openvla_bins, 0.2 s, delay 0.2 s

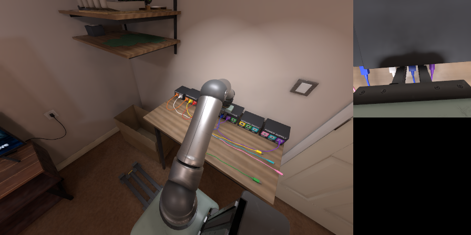R 361 -18 932, 14 58 80, 78 44 -45, 24. Base. Camera 684, 0 -71 -70

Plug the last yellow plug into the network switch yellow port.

127 130 101 128 135 135 55 128 128 128
